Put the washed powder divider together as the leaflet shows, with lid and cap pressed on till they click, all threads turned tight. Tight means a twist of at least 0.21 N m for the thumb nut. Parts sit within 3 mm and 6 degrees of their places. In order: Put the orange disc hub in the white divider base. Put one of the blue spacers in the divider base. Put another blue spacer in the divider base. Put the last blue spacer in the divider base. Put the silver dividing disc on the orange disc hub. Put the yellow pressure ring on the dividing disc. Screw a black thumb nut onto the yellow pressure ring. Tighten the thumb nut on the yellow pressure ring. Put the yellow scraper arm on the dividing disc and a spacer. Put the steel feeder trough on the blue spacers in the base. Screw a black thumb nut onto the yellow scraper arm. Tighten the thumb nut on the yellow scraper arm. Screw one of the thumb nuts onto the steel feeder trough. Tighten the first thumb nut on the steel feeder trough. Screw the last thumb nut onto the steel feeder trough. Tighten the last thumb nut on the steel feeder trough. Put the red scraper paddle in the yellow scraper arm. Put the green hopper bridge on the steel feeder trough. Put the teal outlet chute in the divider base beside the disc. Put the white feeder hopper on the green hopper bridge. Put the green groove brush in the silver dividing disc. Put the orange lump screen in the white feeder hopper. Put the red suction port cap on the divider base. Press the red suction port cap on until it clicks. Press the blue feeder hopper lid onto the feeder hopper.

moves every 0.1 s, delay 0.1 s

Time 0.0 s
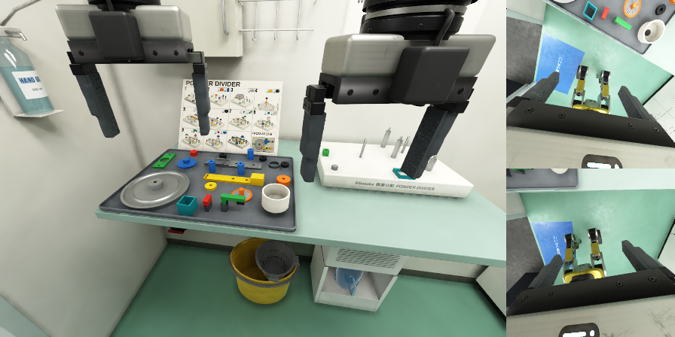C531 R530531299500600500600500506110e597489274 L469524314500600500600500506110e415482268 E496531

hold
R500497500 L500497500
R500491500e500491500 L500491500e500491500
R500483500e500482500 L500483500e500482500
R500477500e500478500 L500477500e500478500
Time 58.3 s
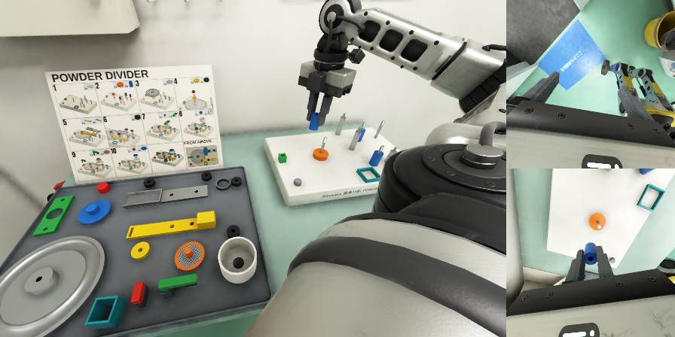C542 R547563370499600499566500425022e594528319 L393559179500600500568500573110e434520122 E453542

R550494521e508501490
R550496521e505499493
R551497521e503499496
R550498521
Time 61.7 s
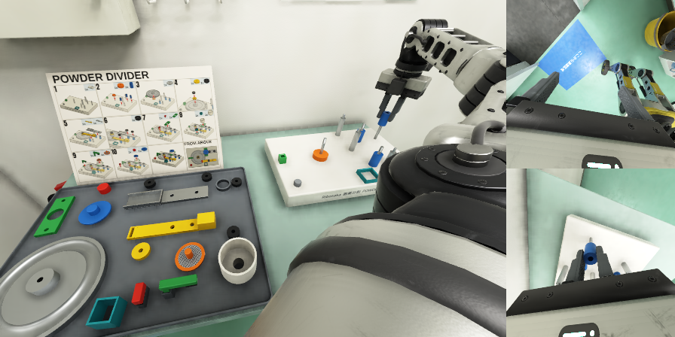C542 R603576392500600501567500426022e593528321 L393560179500600500568500573110e434520122 E453542

R500505500
R500505500
R500505500
R499505500
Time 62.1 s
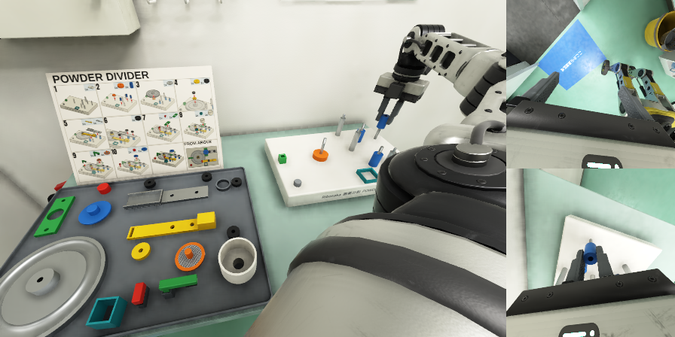C542 R603578392500600501567501426022e593528321 L393560179500600500568500573110e434520122 E453542

R500506500
R500506500e501504499
R500505500
R500505500
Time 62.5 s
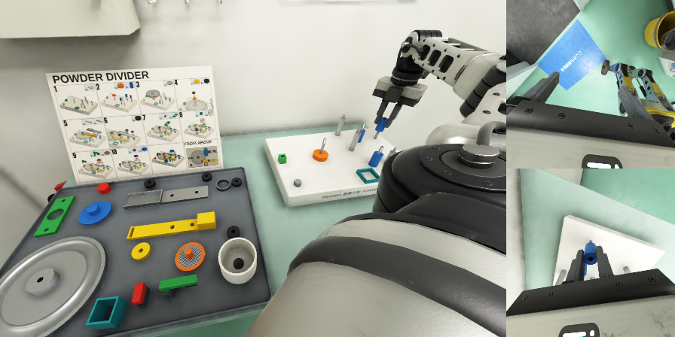C542 R603581392500600501567501426022e593529320 L393560179500600500568500573110e434520122 E453542

R500506500
R500506500
R500505500
R500505500
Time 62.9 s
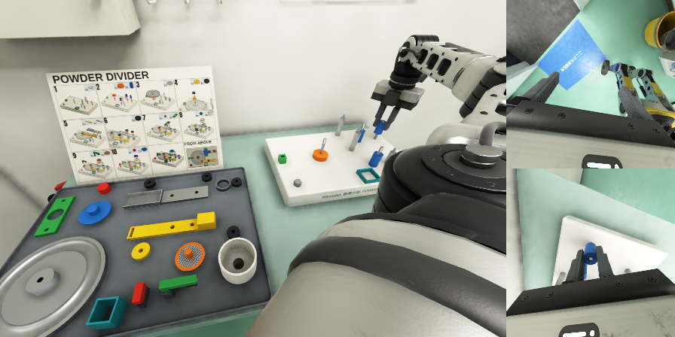C542 R603584392500600501567500426022e593530320 L393560179500600500568500573110e434520122 E453542

R500505500
R500505500
R500505500
R500506500
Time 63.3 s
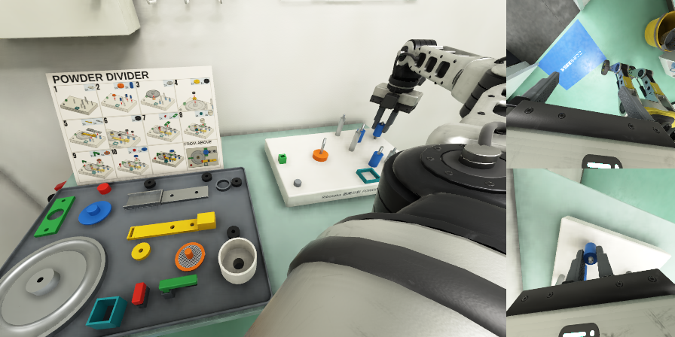C542 R603586392500600501567501426022e593530320 L393560179500600500568500573110e434520122 E453542

R500506500
R500505500
R500505500
R500505500
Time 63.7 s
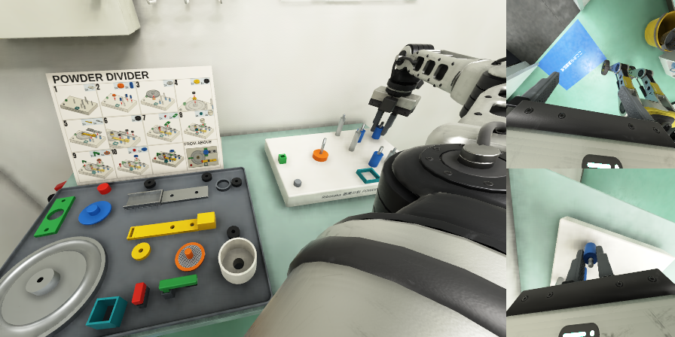C542 R603588392500600501567500426022e593530320 L393560179500600500568500573110e434520122 E453542

R500503500
R500502500
hold
hold
R500501500500500500512
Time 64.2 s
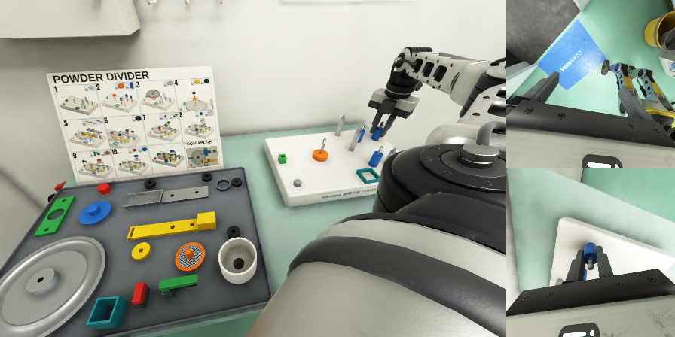C542 R603589392500600501567501426022e593530321 L393560179500600500568500573110e434520122 E453542

hold
hold
R500500500
R500498500
R500490500
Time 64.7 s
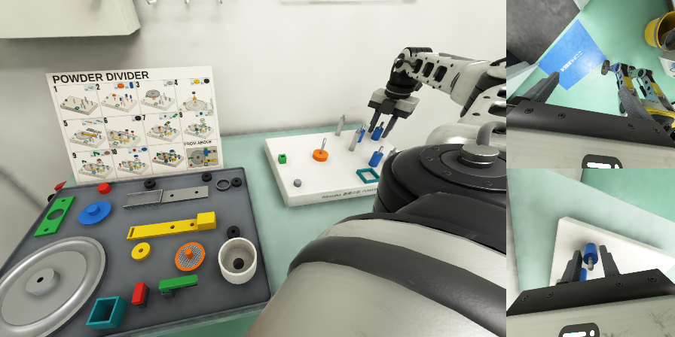C542 R603589392500600501567501426034e593530320 L393560179500600500568500573110e434520122 E453542

R500481500
R499471500
R498466499500501500525
R492471495
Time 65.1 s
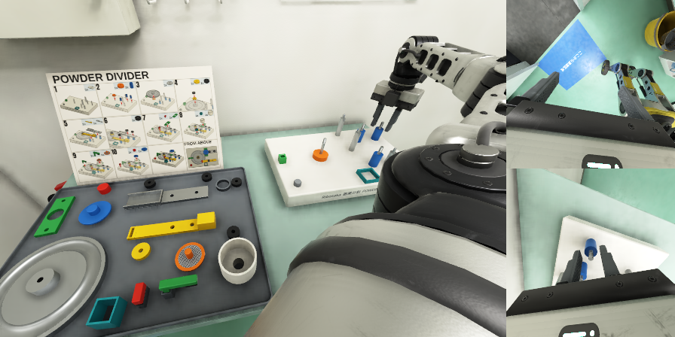C542 R603579392500600501567501426034e593529320 L393560179500600500568500573110e434520122 E453542

R483478491
R472483485
R462486480e512501484
R456488476
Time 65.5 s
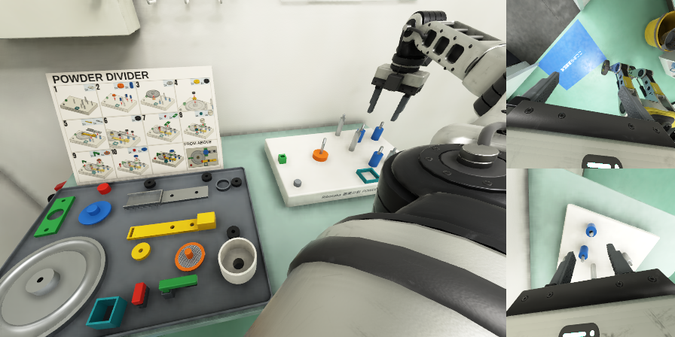C542 R594570387500600501566501425059e597528315 L393560179500600500568500573110e434520122 E453542

R453490475
R451494474
R450498473499500501500
R451503473
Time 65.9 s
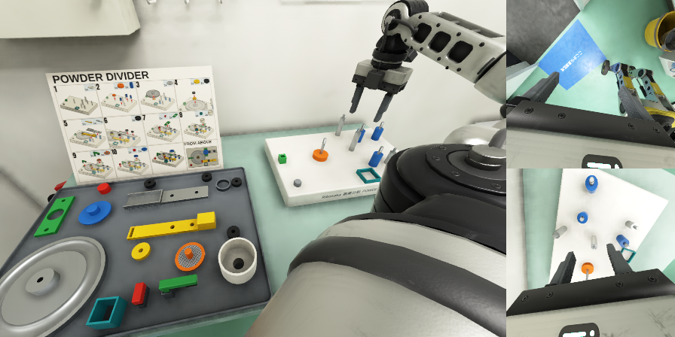C542 R573566376501600502566501425059e600527310 L393560179500600500568500573110e434520122 E453542

R451506474e499503502
R451506474e496505507
R450506474
R450506474
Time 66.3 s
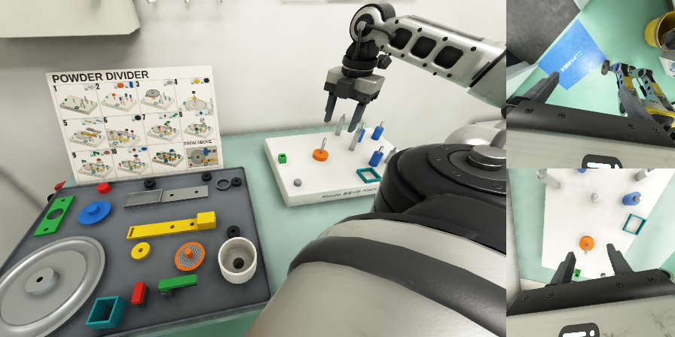C542 R552568365500600501566501425059e599528313 L393560179500600500568500573110e434520122 E453542

R451506474
R452506473499500500500
R452507473
R451506474
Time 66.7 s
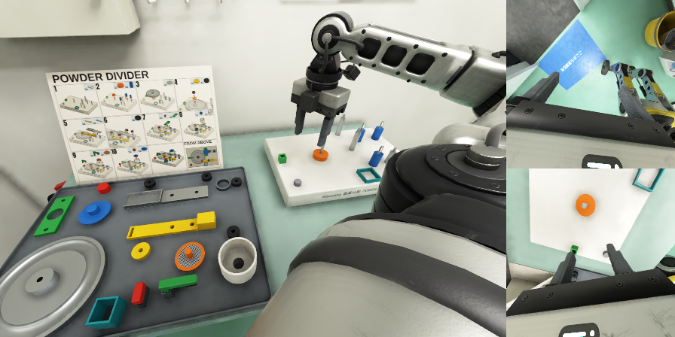C542 R530571353501600501566500425059e592529322 L393560179500600500568500573110e434520122 E453542

R451506475
R452506475
R452506474
R452506474e457508528
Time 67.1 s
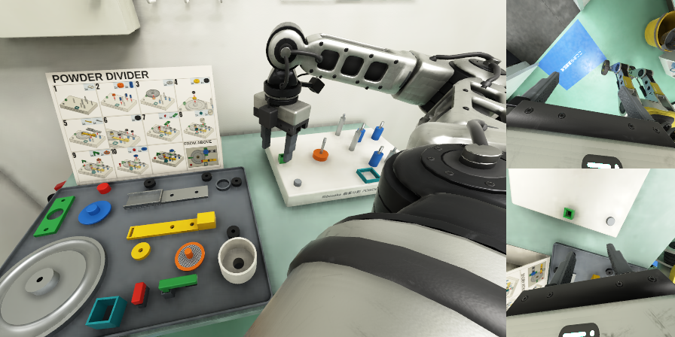C542 R509573342501600500566500425059e577533335 L393560179500600500568500573110e434520122 E453542

R452506474e452506525
R452506474e448506521
R452506474e445507517
R451506474e445507513
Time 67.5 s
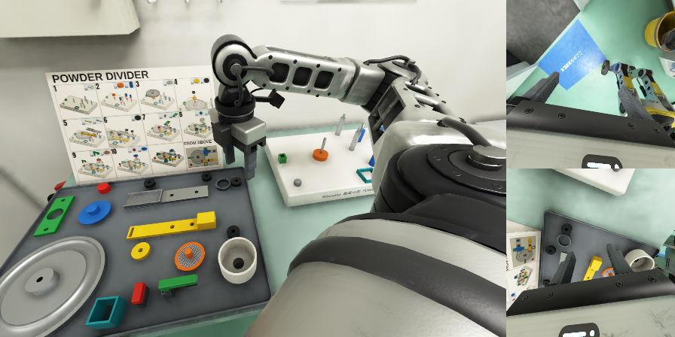C542 R488577330501600500566500425059e554537345 L393560179500600500568500573110e434520122 E453542

R451506474
R452505474
R452505474
R452506475
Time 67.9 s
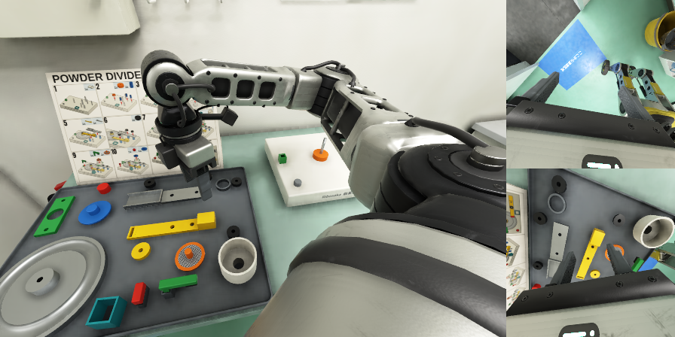C542 R466579319501600500566500425059e528539346 L393560179500600500568500573110e434520122 E453542

R452506474
R452506474
R452506474
R452506474
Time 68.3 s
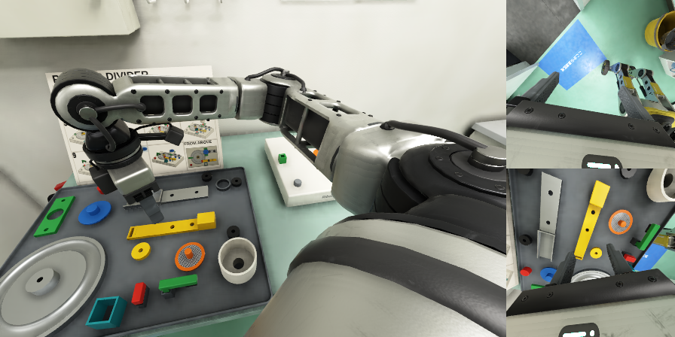C542 R445581308501600500566500425059e505540339 L393560179500600500568500573110e434520122 E453542

R452506474
R452506474
R452506475
R453506476
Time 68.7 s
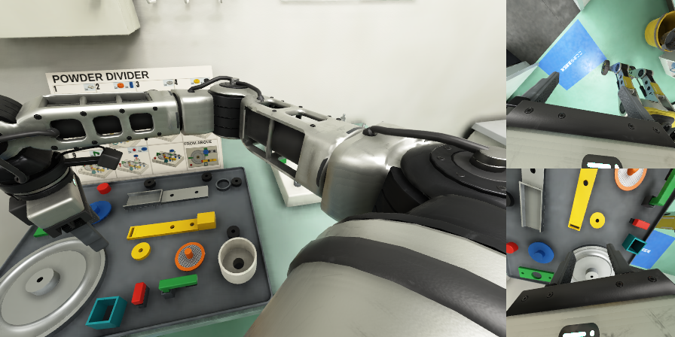C542 R424584296501600500566500425059e485539326 L393560179500600500568500573110e434520122 E453542

R456506477
R464507481
R474510487
R485514494
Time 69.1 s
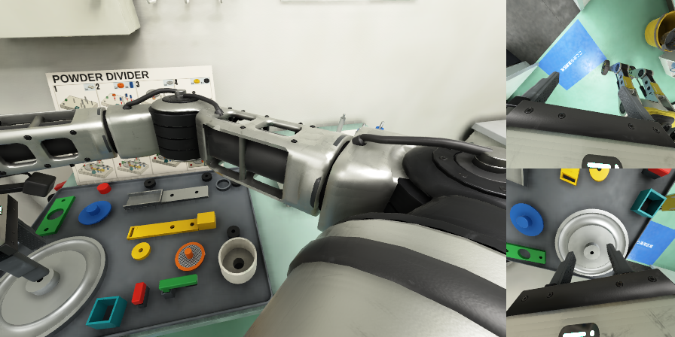C542 R407587287501600500566500425059e473538311 L393560179500600500568500573110e434520122 E453542

R492517497
R497515499
R499510500
R500505501
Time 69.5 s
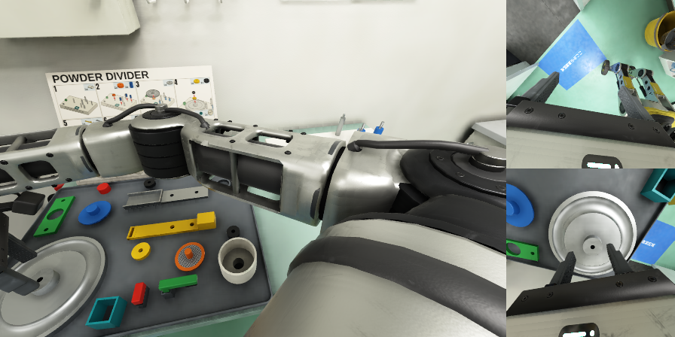C542 R404593285500600500566500425059e472541309 L393560179500600500568500573110e434520122 E453542

hold
hold
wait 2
R501504498
R502508496499501500500
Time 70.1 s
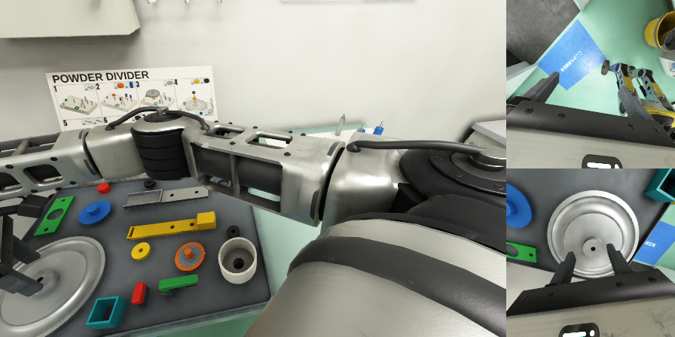C542 R404594285500600500566500425059e472542309 L393560179500600500568500573110e434520122 E453542

R502511497
R501512500
R500511500
R500509500
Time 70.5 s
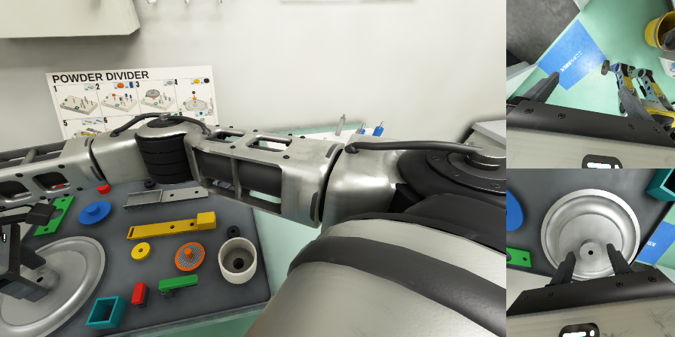C542 R404599285500600499565499424059e472544309 L393560179500600500568500573110e434520122 E453542

R500506500
R500504500
R500502500
hold
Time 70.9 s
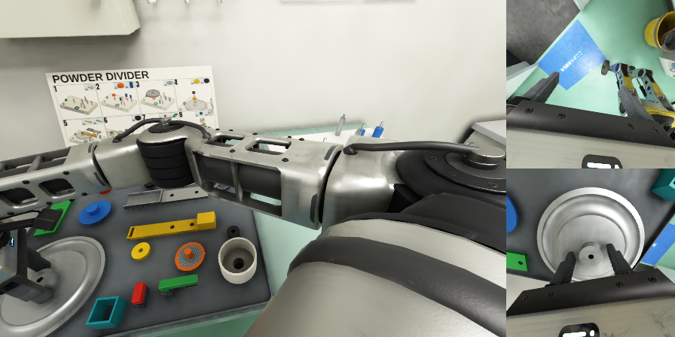C542 R404602284500600499566500424059e472545308 L393560179500600500568500573110e434520122 E453542

R500500500500500500468
hold
hold
hold
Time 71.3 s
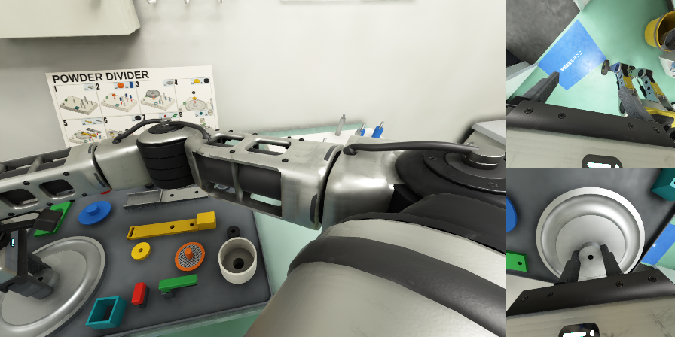C542 R404602284500600499566500424039e472545308 L393560179500600500568500573110e434520122 E453542

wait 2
R501491501
R504481502
R510471506
R519466510
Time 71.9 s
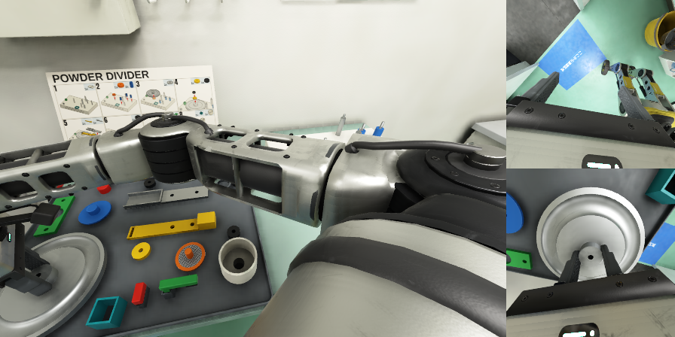C542 R407595286500600500566500425039e474542312 L393560179500600500568500573110e434520122 E453542

R529472517
R537481521
R543487524500500500500
R545488526
